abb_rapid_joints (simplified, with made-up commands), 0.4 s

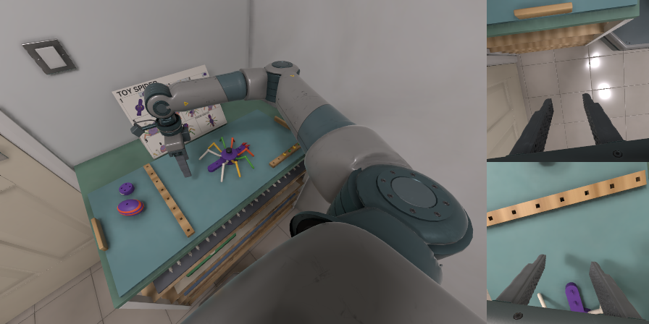R joints 86 35 -88 109 -93 91 5, 565 -141 899, 0 -1 -100, 94 -35 0, 74. L joints 83 65 -81 119 89 -94 -33, 510 364 927, 0 -1 -100, -100 -6 0, 50. Torso joints 667. Base. Head -39 49. Camera 116 -48 1388, 51 -41 -76, -63 -78 0
T_ROB_R: MoveAbsJ [86.3,34.6,-88.5,109.4,-93.3,90.8,5.5], v10, fine, tool0;
T_ROB_R: g_MoveTo 73.9;
T_ROB_L: MoveAbsJ [83.5,65.0,-80.7,118.6,89.3,-94.0,-33.4], v10, fine, tool0;
T_ROB_L: g_MoveTo 50.3;
Set_torso [666.5];
Set_base [0.0,0.0,0.0];
Set_head [-39.1,49.0];

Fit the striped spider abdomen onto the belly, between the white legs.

T_ROB_R: MoveAbsJ [86.2,18.9,-88.2,101.1,-93.9,91.2,23.3], v300, fine, tool0;
T_ROB_L: MoveAbsJ [83.6,65.1,-80.6,118.6,89.4,-94.0,-33.4], v10, fine, tool0;
Set_head [-38.9,49.0];
